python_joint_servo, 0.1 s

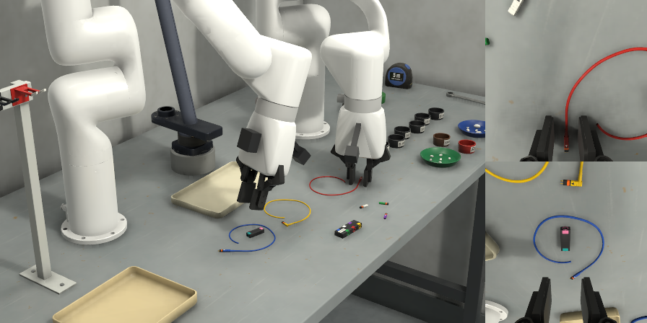R joints -19 -10 62 146 -4 54 -34, 312 -149 89, -7 -33 -94, 98 -19 0, 29. L joints 29 -1 2 159 0 22 -36, 337 165 25, 0 0 -100, -92 -39 0, 24. Camera 1201 -1153 758, -61 67 -41, 74 67 -2
right.servo_j([-0.336, -0.168, 1.089, 2.553, -0.072, 0.946, -0.600])
right.gripper.move(0.029)
left.servo_j([0.511, -0.015, 0.027, 2.779, 0.000, 0.377, -0.635])
left.gripper.move(0.024)

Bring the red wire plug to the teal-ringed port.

left.servo_j([0.511, -0.011, 0.027, 2.779, 0.000, 0.373, -0.634])
left.gripper.move(0.014)
